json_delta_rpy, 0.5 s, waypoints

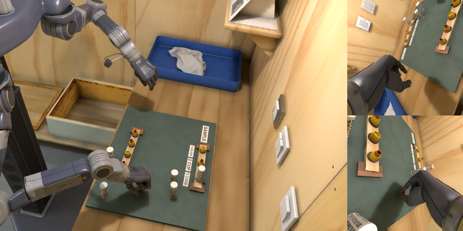R 497 -177 41, 25 -20 -95, 61 79 0, 1, tips 15 35 124, 16 57 125, 7 44 71, -10 40 63, -21 39 56. L 416 249 164, 18 27 -95, -84 54 0, 11, tips 15 -29 124, 15 -65 125, 7 -43 74, -9 -40 66, -22 -39 60. Base. Camera 624 -722 996, -6 70 -71, 98 18 10

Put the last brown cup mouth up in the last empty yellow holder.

{"right": {"position": {"x": -37.2, "y": 60.7, "z": 47.6}, "rotation": {"roll": 0.0, "pitch": 0.1, "yaw": 9.5}, "grip": 0.00, "thumb": {"thumb_x": 0.2, "thumb_y": 3.6, "thumb_z": -1.1}, "index": {"index_x": 0.0, "index_y": -3.8, "index_z": -1.1}, "middle": {"middle_x": 0.0, "middle_y": 0.0, "middle_z": -2.4}, "ring": {"ring_x": 0.0, "ring_y": 1.2, "ring_z": -2.4}, "little": {"little_x": -0.1, "little_y": 1.0, "little_z": -1.2}}, "left": {"position": {"x": 0.0, "y": 0.1, "z": 0.0}, "thumb": {"thumb_x": 0.1, "thumb_y": -0.1, "thumb_z": 0.1}, "index": {"index_x": -0.5, "index_y": 0.8, "index_z": 0.0}, "middle": {"middle_x": -0.1, "middle_y": -0.1, "middle_z": -0.1}, "little": {"little_x": 0.5, "little_y": -0.8, "little_z": -0.5}}, "base": {"forward": -0.2, "left": 0.2, "turn_left": 0.0}}
